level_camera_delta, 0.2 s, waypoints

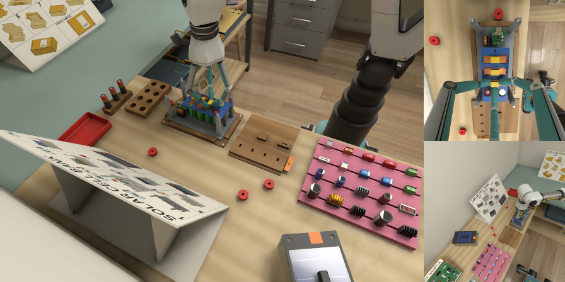R -35 496 513, 0 100 0, 85 0 52, 13, tips 0 -14 199, 13 9 199, -7 4 198. Base. Camera 1409, -5 79 61, 100 7 0

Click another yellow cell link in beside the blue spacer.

R501515500500500499487t500506499i493493498m502499500 B500500500
